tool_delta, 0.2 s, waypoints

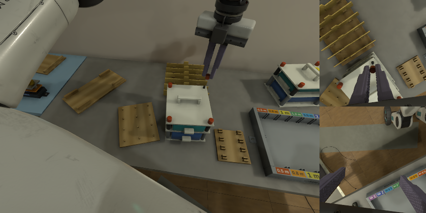R 497 277 -51, 0 100 0, -69 0 72, 128. L 161 313 388, 0 100 0, 86 0 -50, 14. Base. Head 29 52. Camera 495, 0 78 62, 100 0 0

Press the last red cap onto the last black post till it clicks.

R500500500 L500500519500500500486 B500500500
